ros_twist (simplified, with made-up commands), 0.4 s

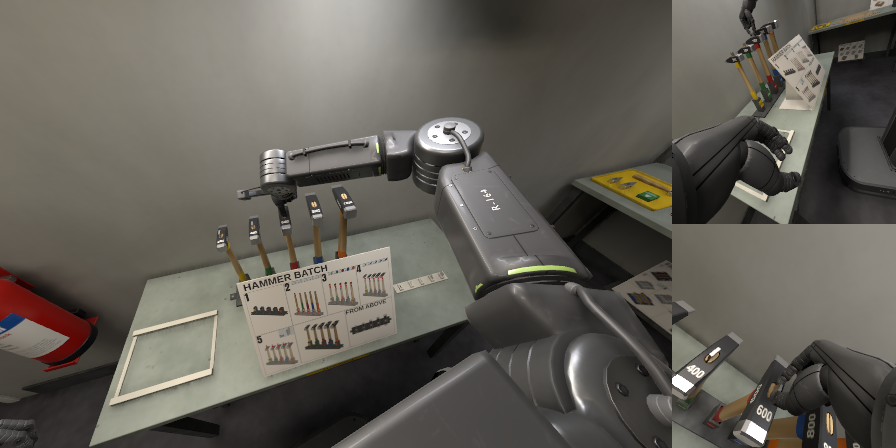R 614 -102 356, 0 0 -100, 98 -21 0, 3, tips 13 28 104, 13 49 105, 5 38 53, -9 36 47, -19 36 43. L 341 443 236, -34 -18 -92, -57 82 4, 23, tips 13 -21 105, 20 -58 105, 5 -57 105, -8 -34 55, -18 -33 49. Base. Head -25 44. Camera 128 -33 761, 65 -31 -70, -43 -90 0

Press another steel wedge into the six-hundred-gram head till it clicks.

right_twist: {linear: {x: -0.001, y: 0.002, z: -0.013}, angular: {x: 0.00, y: 0.00, z: 0.00}}
right_gripper: {position: 0.000}
right_thumb: {thumb_x: 0.000, thumb_y: 0.000, thumb_z: 0.000}
right_index: {index_x: 0.000, index_y: 0.000, index_z: 0.000}
right_middle: {middle_x: 0.000, middle_y: 0.000, middle_z: 0.000}
right_ring: {ring_x: 0.000, ring_y: 0.000, ring_z: 0.000}
right_little: {little_x: 0.000, little_y: 0.000, little_z: 0.000}
left_twist: {linear: {x: 0.000, y: 0.000, z: 0.000}, angular: {x: 0.00, y: 0.00, z: 0.00}}
left_gripper: {position: 0.023}
left_thumb: {thumb_x: 0.000, thumb_y: 0.000, thumb_z: 0.000}
left_index: {index_x: 0.000, index_y: 0.000, index_z: 0.000}
left_middle: {middle_x: 0.000, middle_y: 0.000, middle_z: 0.000}
left_ring: {ring_x: 0.000, ring_y: 0.000, ring_z: 0.000}
left_little: {little_x: 0.000, little_y: 0.000, little_z: 0.000}
cmd_vel: {linear: {x: 0.000, y: 0.000}, angular: {z: 0.000}}
head: {pan: 0.00, tilt: 0.00}
